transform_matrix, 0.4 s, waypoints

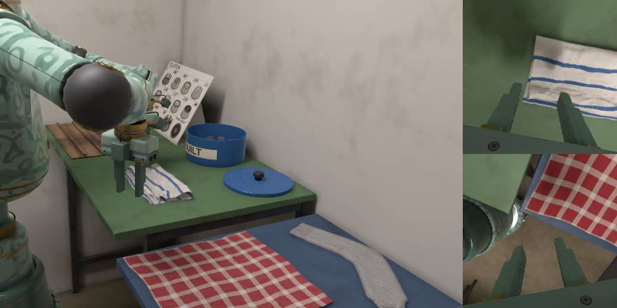R 300 -240 138, 0 0 -100, 71 -71 0, 36. L 425 184 85, 0 -1 -100, 11 -99 1, 45. Base. Camera 117 -1148 537, 40 86 -32, 92 -39 7
right matrix: 0.707 0.707 -0.002 0.300 0.707 -0.707 0.003 -0.240 0.001 -0.004 -1.000 0.138; gripper: 0.036
left matrix: 0.994 0.111 -0.001 0.425 0.111 -0.994 -0.006 0.184 -0.002 0.006 -1.000 0.085; gripper: 0.045
base: 0.000 0.000 0.000

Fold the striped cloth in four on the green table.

right matrix: 0.707 0.708 -0.002 0.300 0.708 -0.707 0.003 -0.239 0.001 -0.003 -1.000 0.138
left matrix: 0.994 0.113 0.004 0.426 0.113 -0.992 -0.050 0.186 -0.002 0.050 -0.999 0.017
